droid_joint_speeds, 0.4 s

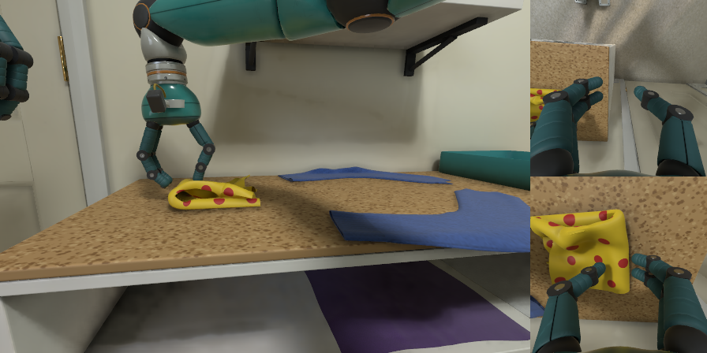R joints 126 18 -75 49 90 -95 -32, 596 70 821, 1 -7 -100, -1 100 -7, 36, tips 0 -27 146, 12 26 146, -12 26 147. L joints 116 84 -60 117 109 -102 -26, 445 240 925, -1 0 -100, -1 100 0, 44, tips 0 31 146, 12 -30 147, -12 -30 147. Torso joints 321. Base. Camera 180 -14 898, 97 -14 -19, -15 -99 0

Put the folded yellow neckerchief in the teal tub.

[-0.07, -0.04, -0.02, -0.05, -0.04, 0.05, -0.03, 0.71, 0.000, 0.000, 0.000, 0.000, 0.000, 0.000, 0.000, 0.000, 0.000, 0.00, 0.00, 0.00, 0.00, 0.00, 0.00, 0.00, 0.65, 0.000, 0.000, 0.000, 0.000, 0.000, 0.000, 0.000, 0.000, 0.000, 0.000, 0.000, 0.000, 0.000]
